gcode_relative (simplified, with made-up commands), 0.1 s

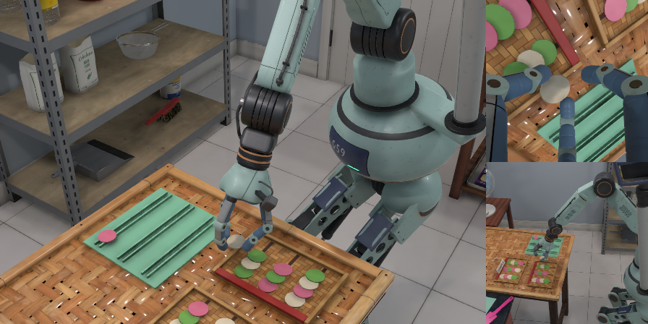R 508 229 82, 37 13 -92, 73 -65 20, 38, tips 0 -28 147, 23 13 146, -23 14 146. Base. Camera 929 944 853, -43 -69 -58, -85 53 0

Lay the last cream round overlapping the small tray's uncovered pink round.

G91 G1 X-16.9 Y13.3 Z-2.7 A-0.2 B0.4 C0.3 S35.9
